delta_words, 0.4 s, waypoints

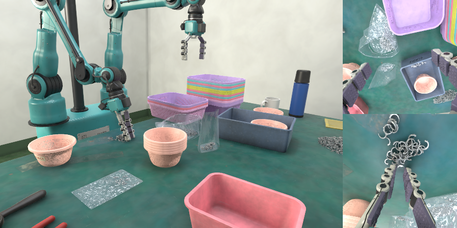R -168 371 927, 29 95 -14, 42 0 91, 17. L 101 71 1101, 0 100 0, 67 0 75, 116. Camera 1143, 1 29 96, 100 -2 0

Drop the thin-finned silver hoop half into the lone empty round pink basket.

R right 0 tipright 1 close 4 L right 0 tipaway 0
